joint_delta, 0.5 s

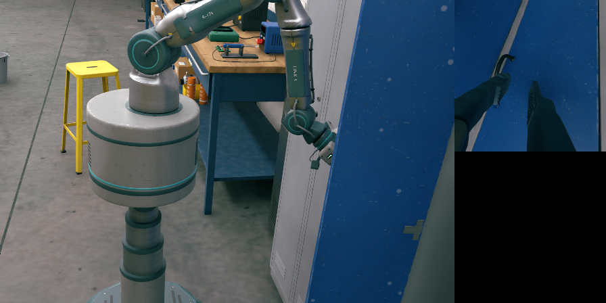R joints 31 50 119 4 -47 -1, 593 -348 959, 70 -47 -53, 56 83 0, 37. Torso joints 293. Camera -101 -1424 1583, 23 87 -43, 97 -22 8

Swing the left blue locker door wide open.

R552547412508553495500
